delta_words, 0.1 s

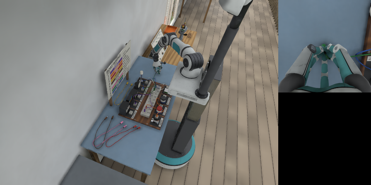R 282 1358 1512, 27 95 -17, -94 22 -27, 7, tips 0 -11 146, 11 -4 145, 7 9 146, -7 9 146, -10 -4 145. Base. Camera 2196, 3 76 65, 100 -4 0

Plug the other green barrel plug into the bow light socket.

R right 6 up 5 tipaway 1 cw 1 tipleft 10 close 7t500505497i493502496m495493496r505493496l507503496 B500500500
